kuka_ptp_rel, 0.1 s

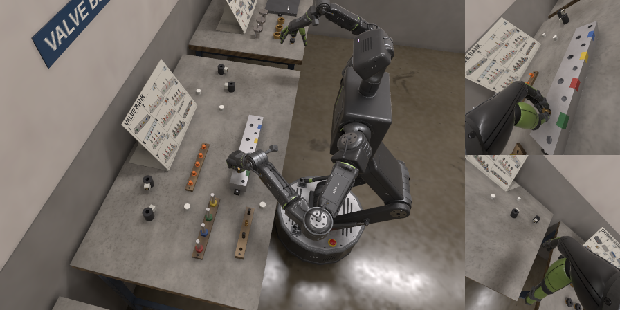R joints 108 105 -78 118 -89 83 -167, 334 -471 219, -1 -1 -100, 100 0 -1, 96, tips 15 -12 123, 23 106 124, 6 106 125, -10 40 66, -21 39 60. L joints 55 73 -55 118 79 -56 4, 447 253 72, 5 -2 -100, -77 63 -5, 3, tips 15 -38 124, 24 -57 125, 6 -56 125, -10 -43 56, -22 -42 51. Torso joints 350. Base. Camera 282 1034 1212, 15 -59 -80, -97 -24 -1

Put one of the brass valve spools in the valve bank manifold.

L: PTP_REL {A1 -0.26, A2 -0.05, A3 -0.12, A4 -0.02, A5 -0.28, A6 0.28, A7 0.04}
L: GRIP(0.0)
